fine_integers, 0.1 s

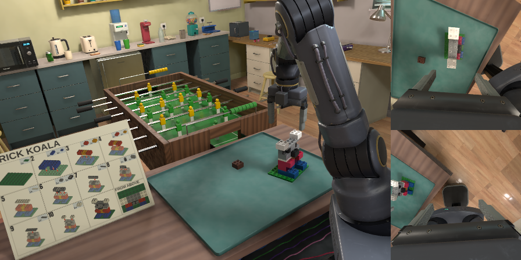R 376 -34 380, 0 0 -100, 0 -100 0, 110. L 325 356 218, 0 0 -100, -45 -89 0, 96. Base. Camera -637 341 642, 86 29 -41, 28 -96 -10
37604,-3389,37976,31398,-1,-17,11000,32536,35642,21850,-30520,7303,-37,9614,0,0,0

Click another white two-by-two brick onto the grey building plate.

37591,-3384,37977,31410,2,8,11000,30934,34720,24009,-30546,7304,-1,10954,-7,-8,-3
